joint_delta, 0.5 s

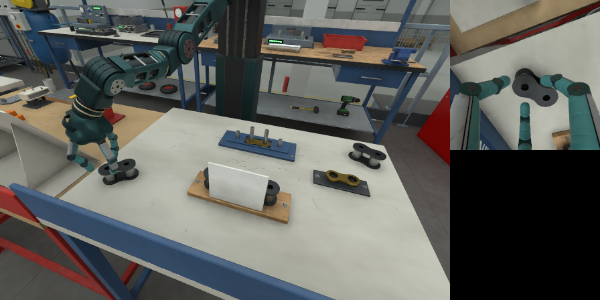R joints -3 57 37 -28 -65 -133, 703 -19 62, 0 0 -100, -77 63 0, 59, tips 0 -37 152, 34 19 152, -32 19 153. Torso joints 689. Base. Camera 927 468 441, -71 -36 -61, -47 88 2

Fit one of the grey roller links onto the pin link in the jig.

R500506454490536522485t500505501i492496500m505497500
